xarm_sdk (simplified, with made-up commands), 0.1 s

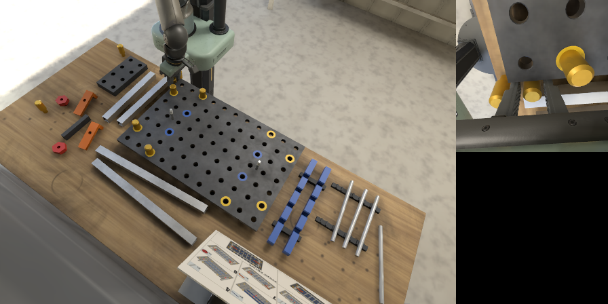R 300 180 40, 0 -17 -98, 100 0 0, 31. Base. Camera 837 715 807, -44 -21 -87, -54 84 7
arm.set_servo_cartesian([299.5, 180.2, 40.0, 179.8, 10.0, 89.7])
arm.set_gripper_position(238)
base.move(0.0, 0.0, 0.0)

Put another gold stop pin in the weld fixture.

arm.set_servo_cartesian([299.9, 179.6, 37.8, 179.8, 10.0, 89.7])
